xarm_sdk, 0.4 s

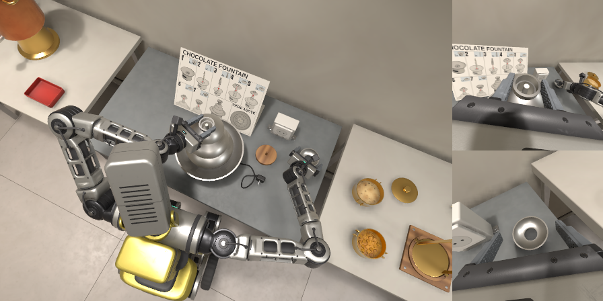R 516 -472 86, 71 -34 -62, -43 -90 0, 110. L 405 -46 377, 82 -44 -37, -48 -88 -1, 53. Base. Camera 4 -233 1263, 34 10 -93, 30 -95 1
right.set_servo_cartesian([516.2, -471.8, 85.8, 179.9, -51.9, -25.6])
right.set_gripper_position(849)
left.set_servo_cartesian([405.3, -45.9, 376.6, -179.1, -68.1, -29.3])
left.set_gripper_position(413)
base.move(0.0, 0.0, 0.0)

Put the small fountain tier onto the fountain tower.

right.set_servo_cartesian([516.2, -471.7, 85.8, 179.9, -51.9, -25.6])
left.set_servo_cartesian([405.6, -45.9, 366.1, -179.0, -68.2, -29.4])
left.set_gripper_position(336)
